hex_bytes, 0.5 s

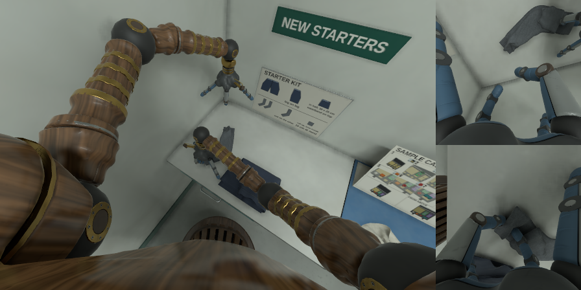R -78 917 452, 1 100 1, 83 -1 55, 27, tips 0 -22 179, 142 0 161, 0 24 178, -146 0 157. L 52 661 732, 0 100 0, -12 0 -99, 46, tips 0 32 179, 146 0 157, 0 -33 179, -146 0 158. Base. Head 10 58. Camera 1735, 0 85 52, 100 0 0

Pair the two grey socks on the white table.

80284C806800800800F43800867801800800800802794800800800800800800800800800800C3E800800800800800800800800800800800800800800800800800
